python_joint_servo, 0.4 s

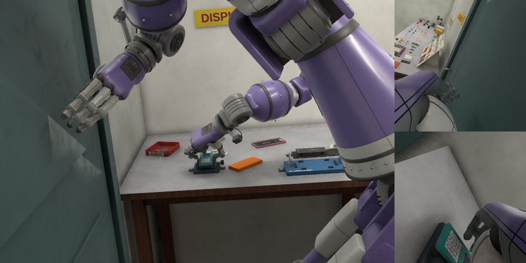R joints 13 46 -25 127 -14 -71 32, 381 -295 35, 10 -49 -87, 99 16 2, 28, tips 16 17 106, 16 77 107, 6 44 74, -10 40 66. L joints -10 147 30 140 67 -96 -138, 459 302 362, 80 23 -55, 32 -95 7, 96, tips 15 12 123, 21 -106 124, 4 -106 125, -13 -107 122. Torso joints 408. Base. Camera 27 1064 545, 25 -92 -29, -97 -24 -9
right.servo_j([0.227, 0.811, -0.444, 2.209, -0.241, -1.241, 0.552])
right.gripper.move(0.028)
right.move_thumb(0.016, 0.017, 0.106)
right.move_index(0.016, 0.077, 0.107)
right.move_middle(0.006, 0.044, 0.074)
right.move_ring(-0.010, 0.040, 0.066)
left.servo_j([-0.176, 2.562, 0.519, 2.443, 1.173, -1.680, -2.400])
left.gripper.move(0.096)
left.move_thumb(0.015, 0.012, 0.123)
left.move_index(0.021, -0.106, 0.124)
left.move_middle(0.004, -0.106, 0.125)
left.move_ring(-0.013, -0.107, 0.122)
torso.move(0.408)
base.move(0.000, 0.000, 0.000)

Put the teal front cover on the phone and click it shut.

right.servo_j([0.245, 0.783, -0.474, 2.218, -0.249, -1.275, 0.525])
right.move_middle(0.006, 0.044, 0.073)
right.move_ring(-0.010, 0.040, 0.065)
